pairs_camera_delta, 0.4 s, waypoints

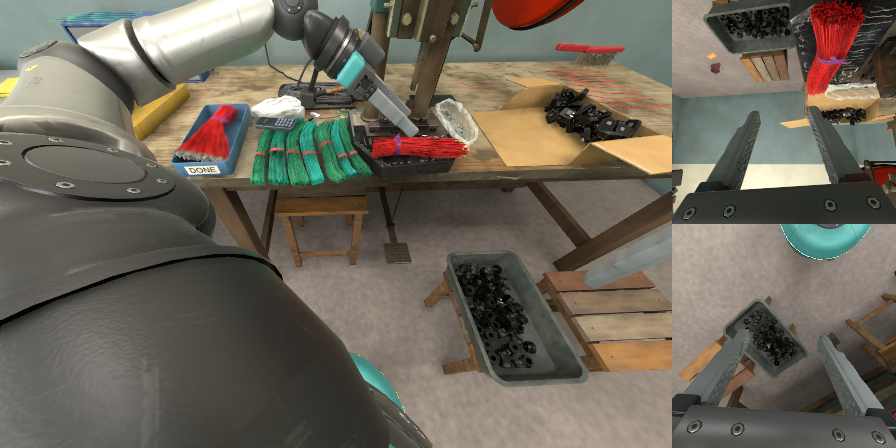R 303 78 210, 0 60 80, -74 -54 41, 80. L 122 -180 387, 78 42 45, 4 -76 65, 56. Camera 345, 0 -60 -80

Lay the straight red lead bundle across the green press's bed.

done
